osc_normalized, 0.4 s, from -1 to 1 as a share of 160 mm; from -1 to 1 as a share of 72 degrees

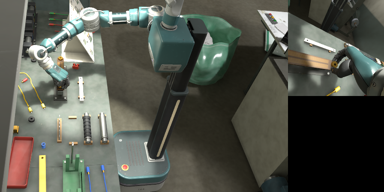R 546 -5 94, 0 0 -100, -95 33 0, 18, tips 16 30 124, 23 63 125, 6 63 125, -10 41 57, -21 41 52. Base. Camera 574 1259 1389, -25 -65 -72, -97 18 18

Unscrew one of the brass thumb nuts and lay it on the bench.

[0.002, 0.001, 0.008, 0.001, 0.008, 0.661, 0.93, 0.000, 0.000, 0.000, 0.000, 0.000, 0.000, 0.000, 0.000, 0.000, 0.000, 0.000, 0.000, -0.002, 0.006, -0.007, 0.000, 0.000, 0.000]
